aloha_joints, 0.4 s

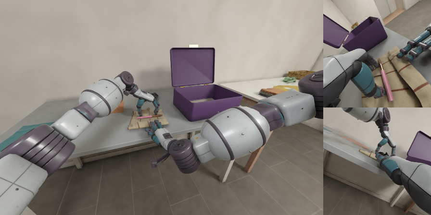R joints -39 131 51 133 5 -69 118, 718 -129 750, 45 11 -88, 89 -2 45, 35, tips 73 128 92, 38 178 119, 6 189 126. L joints 116 5 -58 48 90 -79 -53, 936 -124 825, 1 -3 -100, -3 100 -3, 78, tips 21 -9 153, 30 -108 155, 6 -108 155. Torso joints 238. Base. Head -16 28. Camera 278 -25 1212, 85 -24 -47, -28 -96 0
[2.023, 0.091, -1.013, 0.833, 1.568, -1.376, -0.919, 0.66, 0.021, -0.009, 0.153, 0.030, -0.108, 0.155, 0.006, -0.108, 0.155, -0.672, 2.279, 0.891, 2.316, 0.090, -1.208, 2.056, 0.29, 0.073, 0.128, 0.092, 0.038, 0.178, 0.119, 0.006, 0.189, 0.126, 0.238, 0.000, 0.000, 0.000, -0.281, 0.485]

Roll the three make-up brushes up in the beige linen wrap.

[1.997, 0.130, -1.013, 0.936, 1.558, -1.374, -0.863, 0.66, 0.021, -0.008, 0.153, 0.030, -0.108, 0.155, 0.006, -0.108, 0.155, -0.671, 2.279, 0.891, 2.314, 0.096, -1.205, 2.055, 0.29, 0.072, 0.128, 0.092, 0.037, 0.177, 0.120, 0.006, 0.188, 0.127, 0.238, 0.000, 0.000, 0.000, -0.281, 0.485]
